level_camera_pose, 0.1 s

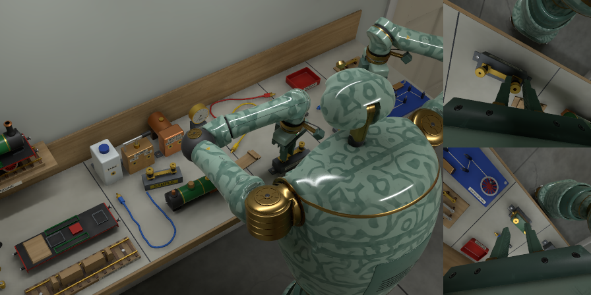R 476 1203 1317, 1 100 -1, 9 -1 -100, 30. L 222 1308 1141, 0 100 0, -67 0 -75, 24. Base. Camera 1380, 2 75 66, 100 -2 0
R619801579501600499509499400030 L555827535500600500433500425024 B500500500

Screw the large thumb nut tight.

L556827537500600500433500425023
